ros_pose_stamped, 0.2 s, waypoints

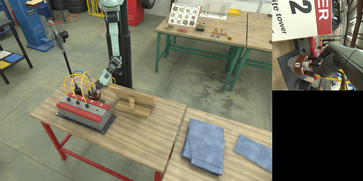R 635 -59 180, -3 -71 -70, 100 -4 0, 4, tips 19 38 149, 24 69 151, 8 54 75, -14 52 67. Base. Camera 1749 381 1186, -73 -8 -67, -9 100 -2
pose: {position: {x: 0.6347, y: -0.0585, z: 0.1797}, orientation: {x: 0.666, y: 0.640, z: -0.277, w: 0.266}}
gripper: {position: 0.0039}
thumb: {thumb_x: 0.0193, thumb_y: 0.0384, thumb_z: 0.1489}
index: {index_x: 0.0236, index_y: 0.0689, index_z: 0.1513}
middle: {middle_x: 0.0083, middle_y: 0.0538, middle_z: 0.0752}
ring: {ring_x: -0.0137, ring_y: 0.0517, ring_z: 0.0672}
base: {forward: 0.0000, left: 0.0000, turn_left: 0.000}

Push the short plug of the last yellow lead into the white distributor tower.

pose: {position: {x: 0.6355, y: -0.0584, z: 0.1755}, orientation: {x: 0.674, y: 0.634, z: -0.256, w: 0.280}}
gripper: {position: 0.0000}
thumb: {thumb_x: 0.0208, thumb_y: 0.0578, thumb_z: 0.1428}
index: {index_x: 0.0244, index_y: 0.0500, index_z: 0.1435}
middle: {middle_x: 0.0083, middle_y: 0.0538, middle_z: 0.0754}
ring: {ring_x: -0.0137, ring_y: 0.0516, ring_z: 0.0672}
base: {forward: 0.0000, left: 0.0000, turn_left: -0.001}
